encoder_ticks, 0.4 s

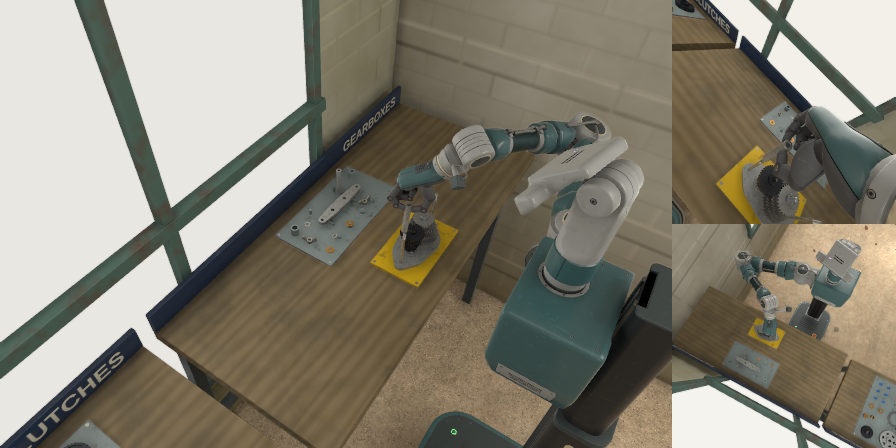R joints 83 79 -67 138 79 -68 44, 414 -165 211, 2 11 -99, 94 34 6, 4, tips 18 32 107, 19 59 108, 7 44 67, -10 42 59, -22 40 54. Torso joints 649. Base. Camera 64 644 1091, 39 -56 -73, -82 -57 0
2996,2943,1291,3621,2945,1271,2554,4,18,32,107,19,59,108,7,44,67,-10,42,59,-22,40,54,649,0,0,2048

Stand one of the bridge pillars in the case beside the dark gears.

2975,2951,1280,3629,2917,1292,2557,1,17,33,106,19,55,106,7,44,67,-10,42,59,-21,41,53,649,0,0,2048
